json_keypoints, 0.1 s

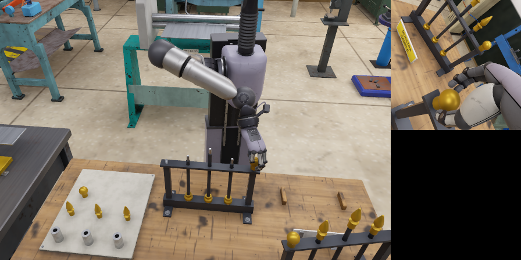R 485 -40 231, -1 0 -100, 97 25 -1, 38, tips 12 14 104, 20 64 106, 6 65 106, -8 34 55. Base. Camera 1177 -276 906, -79 6 -61, 7 100 0
{"arm": {"points": [485.9, -39.8, 350.9, 456.7, -47.0, 231.1, 512.8, -32.6, 230.6], "thumb": [12.3, 14.0, 104.3], "index": [20.1, 64.4, 105.8], "middle": [6.0, 64.6, 105.5], "ring": [-8.2, 33.9, 55.2]}, "base": [0.0, 0.0, 0.000]}

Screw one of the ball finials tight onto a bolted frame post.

{"arm": {"points": [484.4, -39.0, 352.2, 459.9, -52.8, 232.0, 510.6, -25.4, 232.3], "thumb": [12.2, 14.2, 104.3], "index": [20.1, 64.8, 105.8], "middle": [6.0, 65.2, 105.5], "ring": [-8.2, 33.9, 54.7]}}
